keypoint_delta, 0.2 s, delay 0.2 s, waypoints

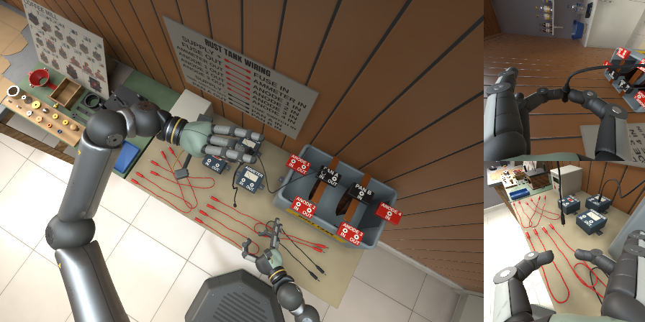R 35 1066 18, -45 44 77, 87 1 50, 30, tips 0 -25 129, 23 99 133, 0 23 131, -23 103 129. L 10 590 170, 94 10 -34, -9 100 3, 6, tips 0 15 129, 23 -78 146, 0 -9 131, -23 -77 146. Base. Camera 1969, -1 96 27, 100 1 0

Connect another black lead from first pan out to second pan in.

R449540580498500498506500502t500500500i500503497m500500500r500500500 L499501501501494501500505501t500494497i500501500m500509495r500500499 B500500500
